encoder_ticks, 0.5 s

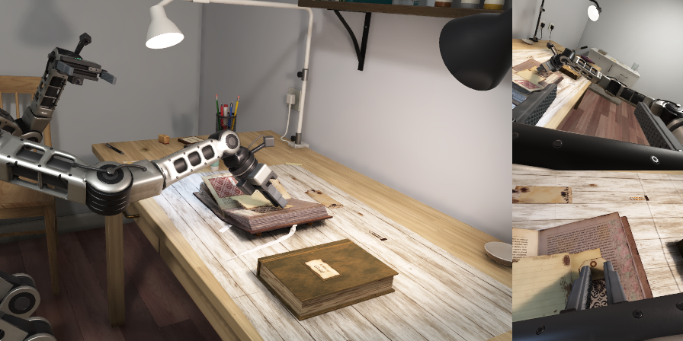R joints 69 37 -53 59 -143 64 14, 703 -390 59, 66 -25 -71, -6 -96 28, 18. L joints 46 30 -9 121 -76 69 -2, 384 62 303, 12 -99 -7, -96 -14 24, 110. Torso joints 233. Camera 31 -1240 516, 54 77 -33, 83 -55 7
2836,2470,1448,2718,420,2781,2213,18,2570,2392,1945,3428,1186,2837,2020,110,233

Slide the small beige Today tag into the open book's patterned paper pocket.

2851,2463,1417,2748,364,2818,2232,28,2570,2392,1945,3428,1186,2837,2020,110,233
